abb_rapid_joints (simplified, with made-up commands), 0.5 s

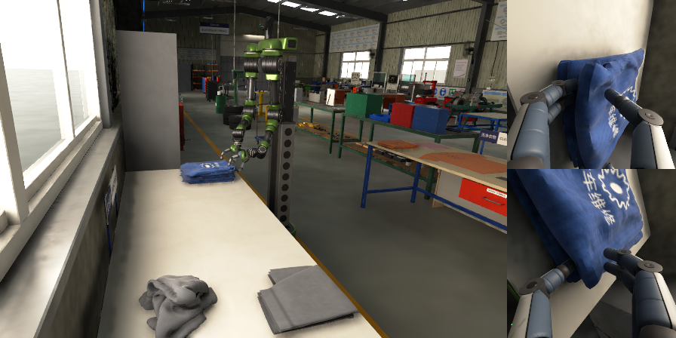R joints -58 0 74 3 -54 62, 394 141 87, 75 16 -65, 66 -30 69, 36, tips 0 -28 145, 12 26 147, -12 25 147. L joints 48 -22 75 115 -57 37, 389 336 87, 74 9 -67, 67 -14 73, 38, tips 0 28 146, 12 -26 147, -12 -29 147. Torso joints 840. Base. Camera 985 2512 746, -31 -91 -28, -95 32 3
T_ROB_R: MoveAbsJ [-57.5,0.4,74.2,3.2,-54.4,61.9], v10, fine, tool0;
T_ROB_R: g_MoveTo 36.3;
T_ROB_R: Set_thumb [0.0,-28.1,145.2];
T_ROB_R: Set_index [11.5,25.5,146.7];
T_ROB_R: Set_middle [-11.5,25.2,146.6];
T_ROB_L: MoveAbsJ [48.0,-22.4,75.3,115.4,-57.0,36.7], v10, fine, tool0;
T_ROB_L: g_MoveTo 38.3;
T_ROB_L: Set_thumb [0.0,28.0,145.7];
T_ROB_L: Set_index [11.5,-25.8,146.7];
T_ROB_L: Set_middle [-11.5,-29.0,146.6];
Set_torso [840.4];
Set_base [0.0,0.0,0.0];

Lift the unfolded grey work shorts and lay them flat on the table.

T_ROB_R: MoveAbsJ [-61.7,-2.6,79.2,1.4,-56.2,66.9], v60, fine, tool0;
T_ROB_R: g_MoveTo 54.8;
T_ROB_R: Set_thumb [0.0,-36.9,145.3];
T_ROB_R: Set_index [11.5,34.4,146.8];
T_ROB_R: Set_middle [-11.5,33.6,146.7];
T_ROB_L: MoveAbsJ [57.9,-25.5,79.3,107.4,-64.1,40.9], v80, fine, tool0;
T_ROB_L: g_MoveTo 52.3;
T_ROB_L: Set_thumb [0.0,35.4,145.7];
T_ROB_L: Set_index [11.5,-33.9,146.8];
T_ROB_L: Set_middle [-11.5,-34.4,146.7];
Set_base [0.1,0.0,0.0];
